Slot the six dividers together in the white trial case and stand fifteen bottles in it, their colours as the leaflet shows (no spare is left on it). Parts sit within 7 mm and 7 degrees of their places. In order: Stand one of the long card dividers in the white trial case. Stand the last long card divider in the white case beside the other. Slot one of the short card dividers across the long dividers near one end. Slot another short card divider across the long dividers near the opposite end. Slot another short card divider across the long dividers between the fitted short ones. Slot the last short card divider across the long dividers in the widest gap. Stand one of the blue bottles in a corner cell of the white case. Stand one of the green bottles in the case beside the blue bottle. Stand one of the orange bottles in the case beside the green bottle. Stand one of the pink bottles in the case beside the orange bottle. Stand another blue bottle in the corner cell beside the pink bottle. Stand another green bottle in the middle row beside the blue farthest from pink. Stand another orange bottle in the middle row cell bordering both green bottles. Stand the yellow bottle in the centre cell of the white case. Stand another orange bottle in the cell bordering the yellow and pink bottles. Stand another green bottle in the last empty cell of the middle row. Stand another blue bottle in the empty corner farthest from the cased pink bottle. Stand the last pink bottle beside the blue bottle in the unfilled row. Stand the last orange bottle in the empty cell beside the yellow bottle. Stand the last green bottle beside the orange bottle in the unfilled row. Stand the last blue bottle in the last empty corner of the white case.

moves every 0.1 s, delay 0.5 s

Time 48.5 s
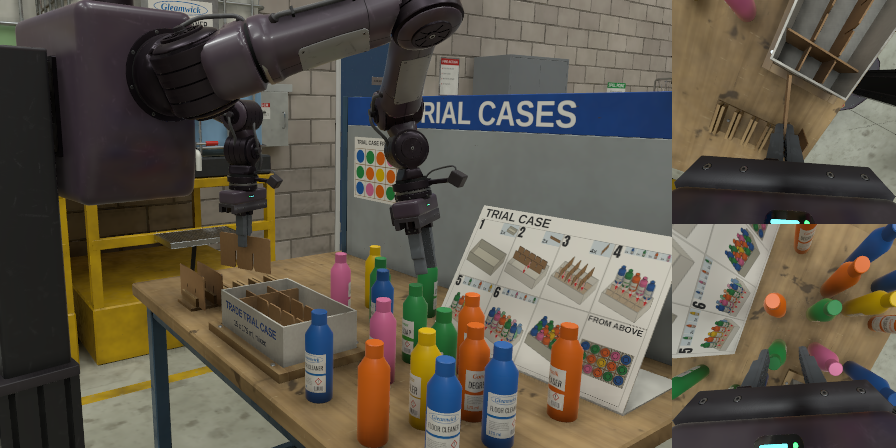C510 R540567511519598490454500411042e525462453 L449572582500600500448500415002e385477608

L525495456499484500500e541499474
L525498456499484499500e539494469
L525499457500484499500
L525500456500485500500
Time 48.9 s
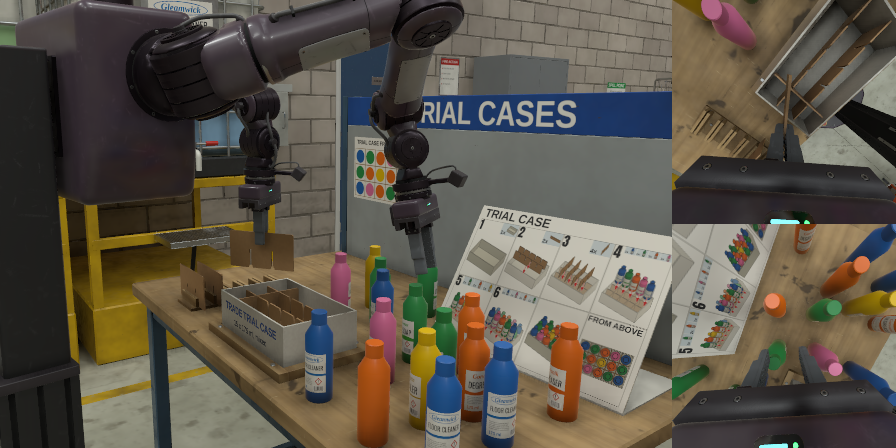C510 R540567510518598491454500411042e525462453 L461567563500600501470500405002e406469602

L524503458500485500500e532505465
L519511467500485499500e525502468
L513518477500487499500e518509477
L505518489500492499500
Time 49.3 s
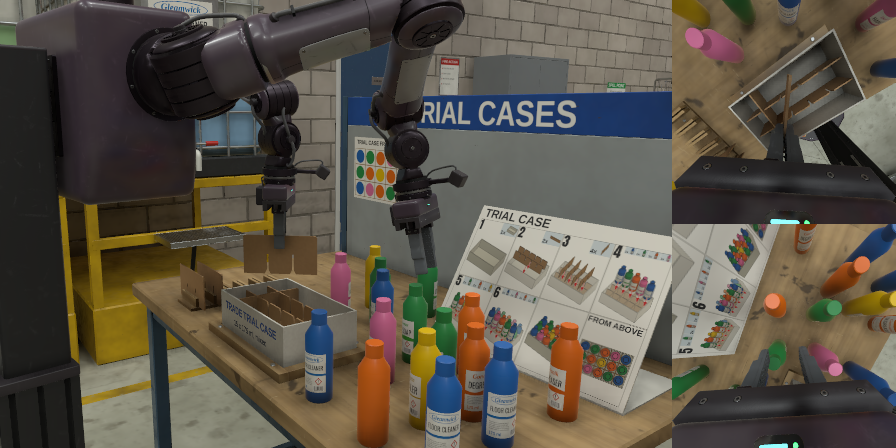C510 R540567510518598491454500411042e525462453 L473565543500600500494500400002e424467590

L500514498
L498507501
hold
L498499500500500500500
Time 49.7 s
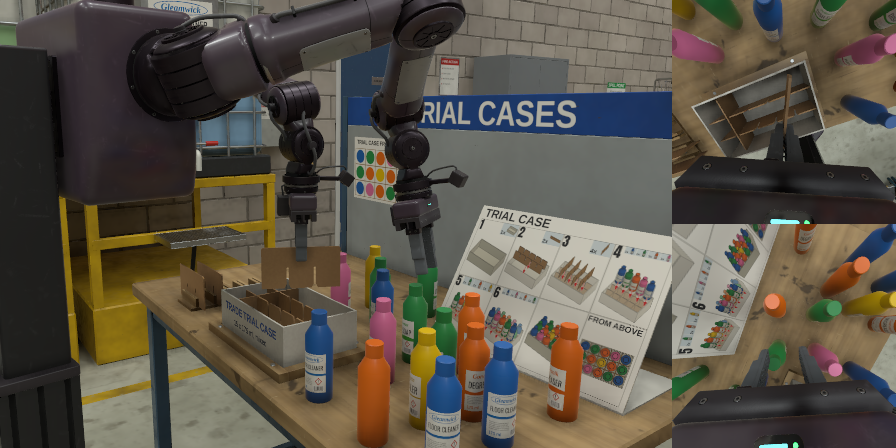C510 R540567510518598491454500411042e525462453 L484569524499600501520501402002e440470573

hold
hold
hold
hold
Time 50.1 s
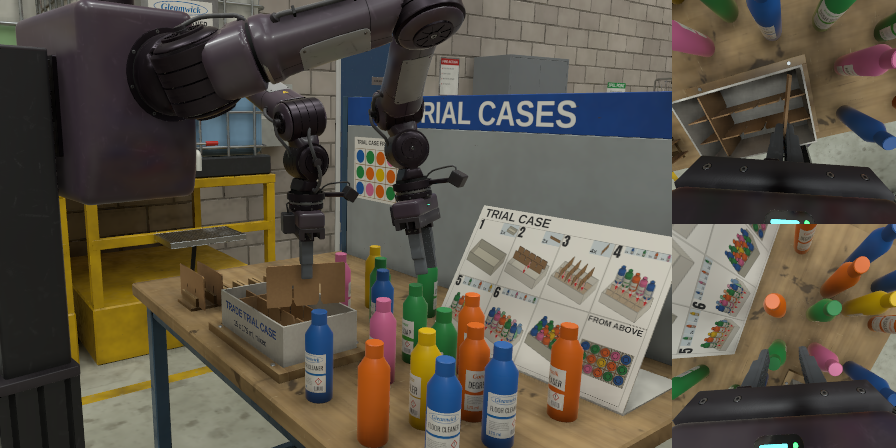C510 R540567510518598491454500411042e525462453 L485574523500600500525500403002e441473572

L498499501
hold
hold
hold
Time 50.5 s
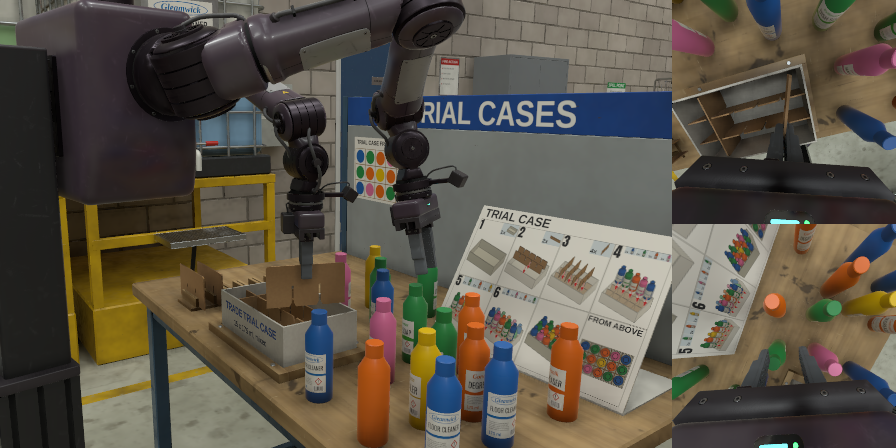C510 R540567510518598491454500411042e525462453 L485574522500600500525500403002e441473572

L499504501
L500508501
L500508500
L499506500499498500500
L498504500499492500500
